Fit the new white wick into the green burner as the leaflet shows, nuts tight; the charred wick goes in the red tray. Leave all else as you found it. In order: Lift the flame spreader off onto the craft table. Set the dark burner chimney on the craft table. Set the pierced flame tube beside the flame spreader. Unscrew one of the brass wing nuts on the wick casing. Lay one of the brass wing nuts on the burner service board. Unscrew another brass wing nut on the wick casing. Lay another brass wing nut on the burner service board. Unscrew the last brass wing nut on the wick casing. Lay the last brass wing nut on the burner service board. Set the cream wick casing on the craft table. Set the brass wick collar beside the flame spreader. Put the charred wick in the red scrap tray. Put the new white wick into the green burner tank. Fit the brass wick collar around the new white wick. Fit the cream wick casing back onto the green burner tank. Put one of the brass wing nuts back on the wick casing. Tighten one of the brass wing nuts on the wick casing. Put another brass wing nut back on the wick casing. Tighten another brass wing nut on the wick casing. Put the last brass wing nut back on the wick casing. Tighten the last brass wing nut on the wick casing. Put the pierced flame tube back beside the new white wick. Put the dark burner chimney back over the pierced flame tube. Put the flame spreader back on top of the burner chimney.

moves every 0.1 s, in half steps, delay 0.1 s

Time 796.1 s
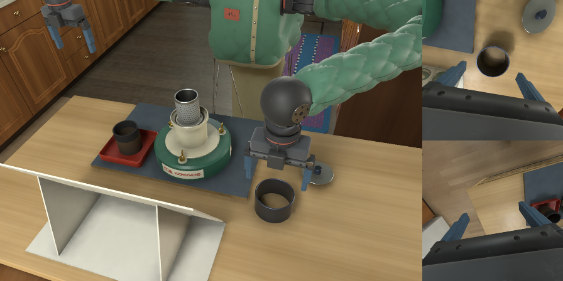C543 R391617479500600500594500466110e344583595 L528647365500600500594500466110e633590437

hold
hold
hold
L502522501e485508494
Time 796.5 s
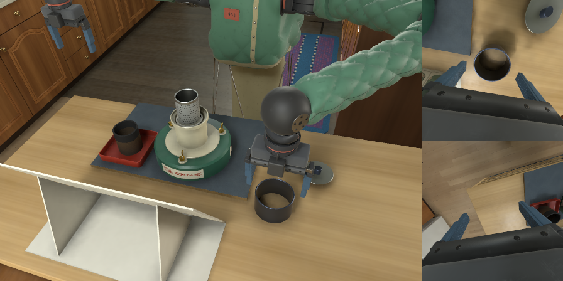C543 R391617479500600500594500466110e344583595 L528651365500600500594500466110e633592437

L502548501
L502554501
L502544501
L501524503
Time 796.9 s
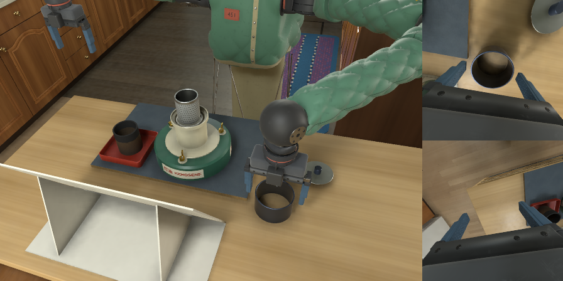C543 R391617479500600500594500466110e344583595 L528660365500600500594500466110e633596436

L503508503
hold
hold
L502496501500500500460
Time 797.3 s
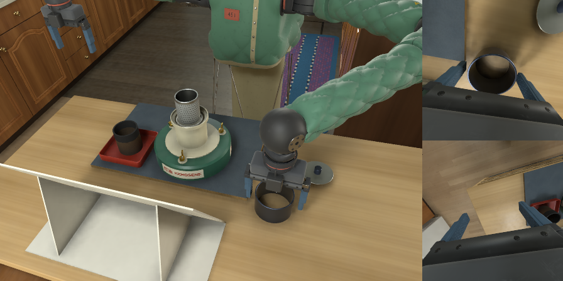C543 R391617479500600500594500466110e344583595 L528663365500600500594500466110e633596436

L502498501500500500460
L502498501500500500460
hold
hold
L501496503500500500460
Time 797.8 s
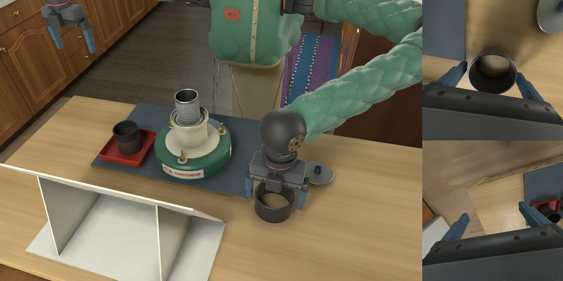C543 R391617479500600500594500466110e344583595 L528663365500600500594500466089e633596436

L501496503500500500460
L502496501499500502490
L504492502499500502490
L504474502500500500490
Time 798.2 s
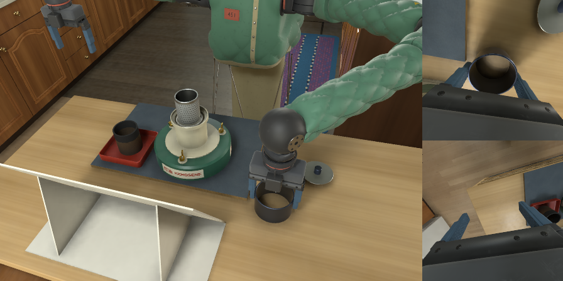C543 R391617479500600500594500466110e344583595 L528662365500600500594500466089e634596436

L501448503
L498418506
L497398507e480462500
L491388511e476456501
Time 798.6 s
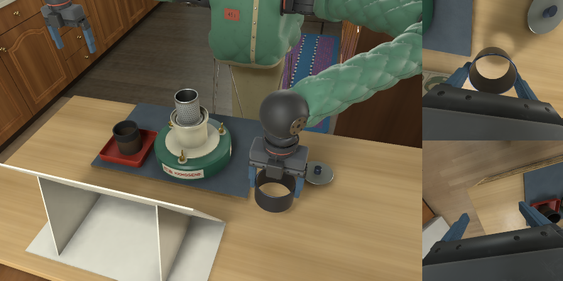C543 R391617479500600500594500466110e344583595 L527647366500600500594500466089e633590437

L484392517e472462499
L477396523e468460500
L470398531e463458500
L461404540e460462498
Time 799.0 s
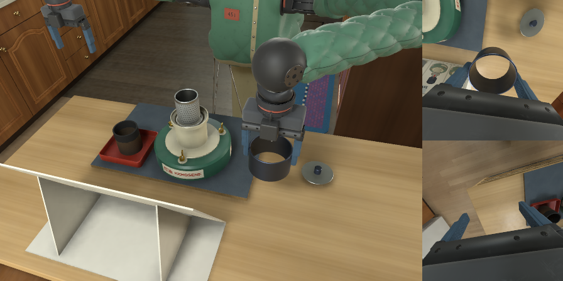C543 R391617479500600500594500466110e344583595 L523627370500600500594500466089e631582438

L454416548e456466497
L444428557e453466498
L436440564
L430458568
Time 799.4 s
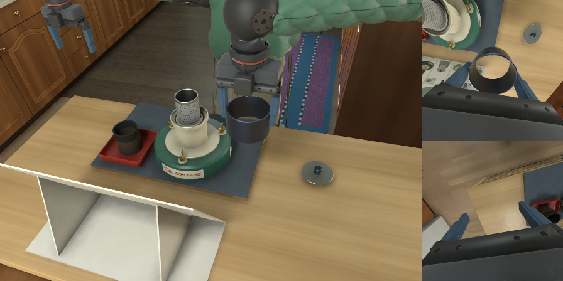C543 R391617479500600500594500466110e344583595 L509608383500600500594500466089e622571439

L426470573
L427484571e442486493
L425492575e440484494
L425500575
